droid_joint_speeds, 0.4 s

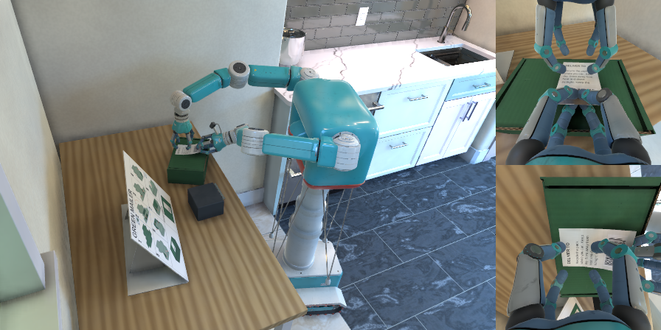R joints 97 24 -98 45 113 -77 -92, 604 -129 916, 0 1 -100, -61 79 1, 54, tips 0 -34 123, 33 0 123, 0 34 123, -33 0 123. L joints 93 -2 -101 76 25 -78 -110, 533 -124 897, 90 -9 -43, 23 -73 64, 0, tips 0 7 121, 8 0 121, 0 -6 123, -7 0 123. Torso joints 421. Base. Camera 528 1229 1870, -13 -78 -62, -99 11 7

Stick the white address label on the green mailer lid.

[-0.07, -0.02, 0.00, 0.01, -0.04, 0.06, 0.01, 0.57, 0.000, 0.000, 0.000, 0.000, 0.000, 0.000, 0.000, 0.000, 0.000, 0.000, 0.000, 0.000, 0.00, 0.01, 0.00, 0.04, 0.00, -0.03, 0.01, 1.00, 0.000, -0.002, -0.002, 0.000, 0.003, -0.001, 0.000, 0.000, 0.000, 0.000, 0.000, 0.000, 0.000, 0.000, 0.000, 0.000]
